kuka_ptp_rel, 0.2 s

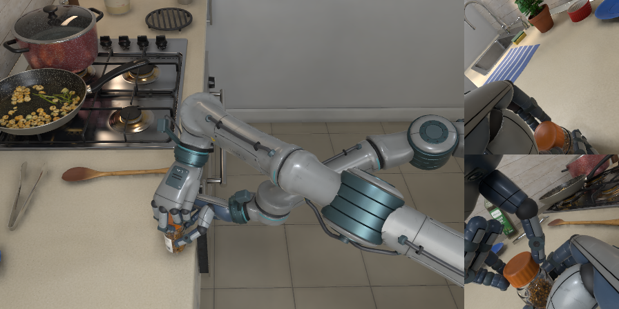R joints 83 -21 65 35 12 22 -17, 687 313 52, 26 89 -38, 96 -28 0, 34, tips 15 18 122, 21 65 123, 3 67 123, -12 68 120, -28 62 108. L joints 110 15 43 40 62 116 -106, 678 317 102, 1 0 -100, 15 -99 0, 30, tips 19 -19 122, 23 -65 123, 5 -64 122, -8 -28 64, -17 -31 56. Torso joints 800. Camera 255 702 810, 42 -59 -69, -81 -59 1

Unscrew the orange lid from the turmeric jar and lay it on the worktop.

R: PTP_REL {A1 -0.03, A2 0.03, A3 0.02, A4 -0.02, A5 -0.05, A6 -0.05, A7 0.05}
R: GRIP(19.0)
L: PTP_REL {A1 -4.60, A2 -5.19, A3 -2.55, A4 -12.39, A5 0.55, A6 6.58, A7 -3.77}
L: GRIP(15.7)
L: SET_thumb({thumb_x -3.1, thumb_y 6.2, thumb_z 2.6})
L: SET_index({index_x 0.7, index_y -3.3, index_z 0.9})
L: SET_middle({middle_x 0.5, middle_y -3.9, middle_z 1.7})
